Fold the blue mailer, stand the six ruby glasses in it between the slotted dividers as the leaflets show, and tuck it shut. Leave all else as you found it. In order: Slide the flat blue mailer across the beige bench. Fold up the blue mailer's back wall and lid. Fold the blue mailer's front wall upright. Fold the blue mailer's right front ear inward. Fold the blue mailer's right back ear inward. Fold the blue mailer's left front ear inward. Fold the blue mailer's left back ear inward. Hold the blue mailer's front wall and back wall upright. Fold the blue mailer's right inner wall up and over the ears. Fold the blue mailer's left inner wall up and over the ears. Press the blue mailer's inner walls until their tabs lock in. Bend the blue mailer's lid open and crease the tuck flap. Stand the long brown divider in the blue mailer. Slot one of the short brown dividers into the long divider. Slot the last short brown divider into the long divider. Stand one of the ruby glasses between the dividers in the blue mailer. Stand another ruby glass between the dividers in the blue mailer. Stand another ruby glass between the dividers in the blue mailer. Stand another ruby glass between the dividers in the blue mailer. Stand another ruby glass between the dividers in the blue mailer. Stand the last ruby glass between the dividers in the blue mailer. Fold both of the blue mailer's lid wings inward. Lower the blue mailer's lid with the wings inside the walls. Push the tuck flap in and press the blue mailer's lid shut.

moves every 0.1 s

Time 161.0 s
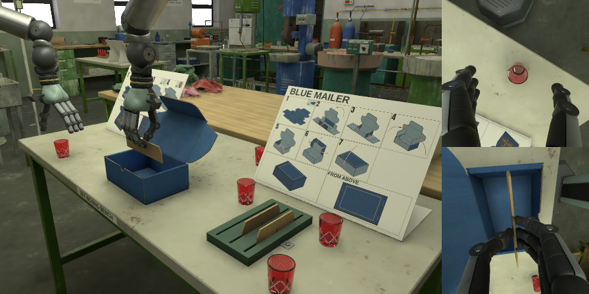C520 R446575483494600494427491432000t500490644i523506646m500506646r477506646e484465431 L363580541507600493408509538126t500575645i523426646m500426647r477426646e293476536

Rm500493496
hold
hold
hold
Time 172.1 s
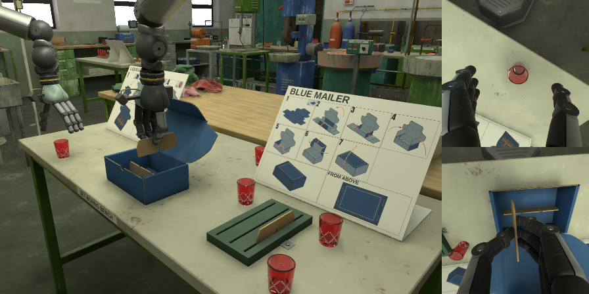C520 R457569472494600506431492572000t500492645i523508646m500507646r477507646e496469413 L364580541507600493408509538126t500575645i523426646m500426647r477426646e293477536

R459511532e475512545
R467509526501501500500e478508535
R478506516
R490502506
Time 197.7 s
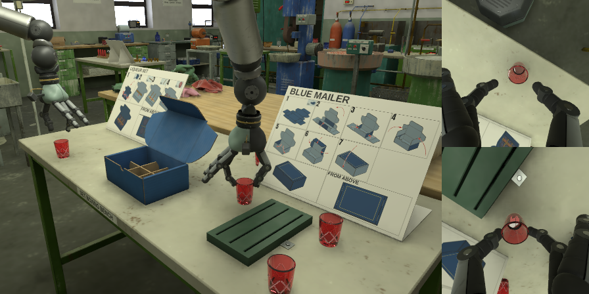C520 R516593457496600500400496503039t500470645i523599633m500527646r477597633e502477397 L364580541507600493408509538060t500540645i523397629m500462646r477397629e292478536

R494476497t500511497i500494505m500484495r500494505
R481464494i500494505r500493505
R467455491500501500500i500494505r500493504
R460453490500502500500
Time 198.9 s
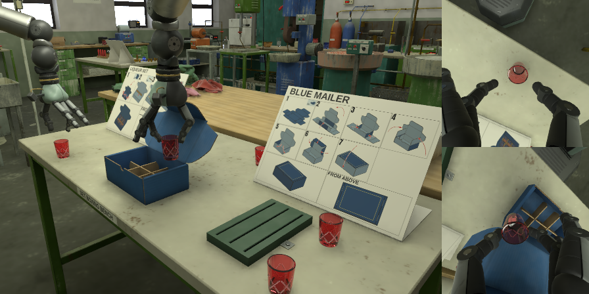C520 R467569471497600500401497510038t500471645i523580644m500527646r477578645e498463408 L364580541507600493408509538060t500540645i523397629m500462646r477397629e292477536

R479512529e486511534
R489506515i500498501e492506518
hold
R500499498
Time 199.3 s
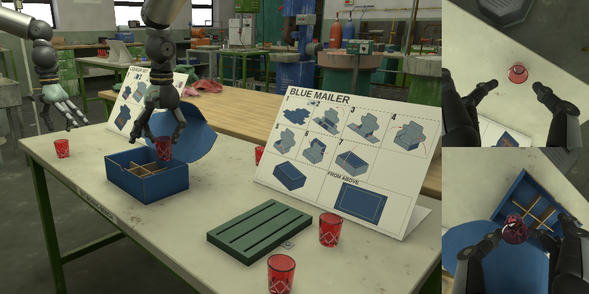C520 R462571477496600500401496510038t500471645i523578645m500527646r477578645e494466417 L364580541507600493408509538060t500540645i523397629m500462646r477397629e292477536

hold
R500500499
R500507500500501500500
R501516500
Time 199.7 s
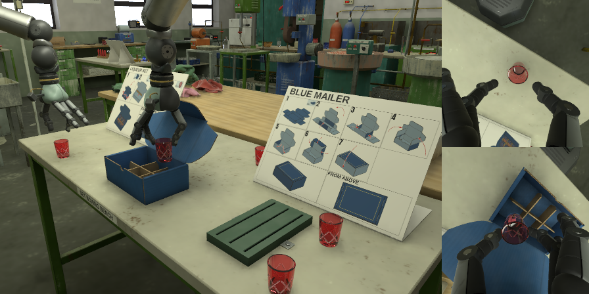C520 R462572478496600500401496510038t500471645i523578645m500527646r477578645e494467417 L364580541507600493408509538060t500540645i523397629m500462646r477397629e292477536

R501527499
R501534499
R501536498
R501530499
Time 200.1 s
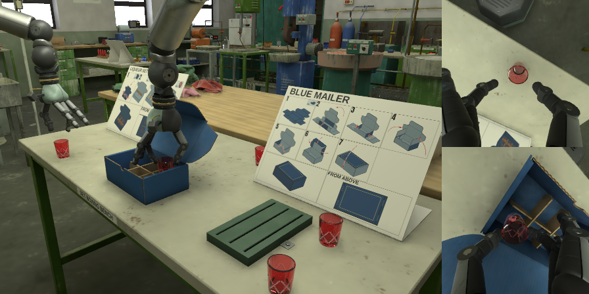C520 R463588478496600500401496511038t500471645i523577645m500527646r477578645e493476419 L364580541507600493408509538060t500540645i523397629m500462646r477397629e292477536

R500521499
R499513499
hold
R500500498
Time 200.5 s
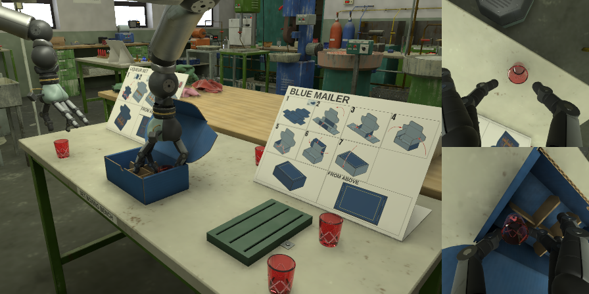C520 R463593478496600500401496510038t500471645i523577645m500527646r477578645e492480421 L364580541507600493408509538060t500540645i523397629m500462646r477397629e292477536

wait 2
R500500499t500505499m500492498
Rt500499500m500499500
Rm500501500
Rt500499500
Rt500499500m500501500
Rt500499500m500501500
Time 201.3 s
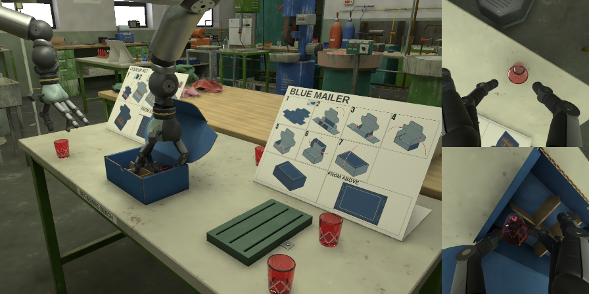C520 R463593478496600500401496510042t500469645i523577645m500529646r477578645e492480420 L364580541507600493408509538060t500540645i523397629m500462646r477397629e292477536

Rt500495500i500502499m500505500r500502499
Rt500494500i500513493r500512494
Rt500494500i500517491r500517491
Rt500495500i500518488r500516490
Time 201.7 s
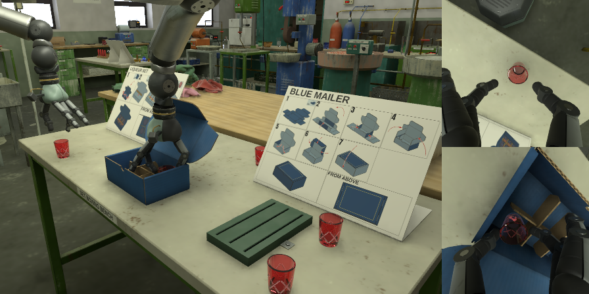C520 R463593478496600500401496510050t500465645i523588640m500533646r477587640e492480421 L364580541507600493408509538060t500540645i523397629m500462646r477397629e292477536

R501493498i500512491r500512491e500493500
R500481498i500505496r500509493e501485499
R505475490500502500500t500499500i500505496r500507494
R515477473500505500500t500502500
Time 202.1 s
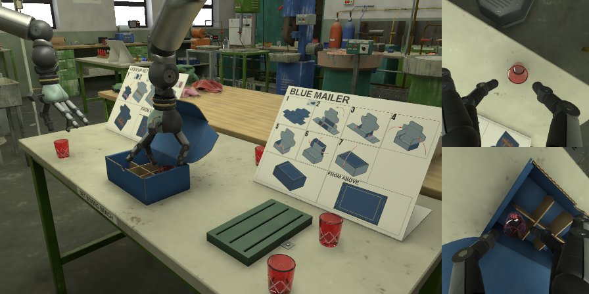C520 R464586475497600500401497513053t500462645i523598633m500533646r477601630e493475418 L363580541507600493408509538060t500540645i523397629m500462646r477397629e292477536

R526484458500509500500i500504496r500501499
R532493448500512501500t500502500i500503497r500504496
R535497444500513501500i500503497r500504496e518496441
R534498444500512500500e513494441
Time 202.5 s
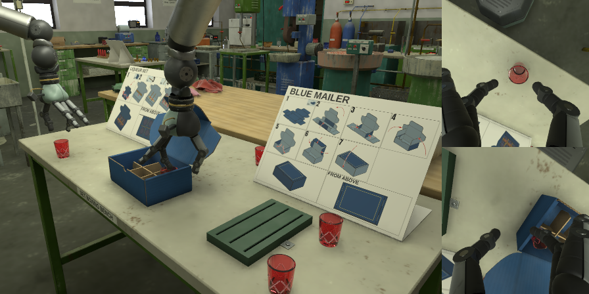C520 R479583453496600501405496530052t500464645i523599633m500533646r477600632e502472395 L364580541507600493408509538060t500540645i523397629m500462646r477397629e292477536

R534498443500512500500r500504496e508496439
R534499444500513500500r500504496e503500439
R534499444500513500500r500504496e498504439
R534498444500512500500e493509438
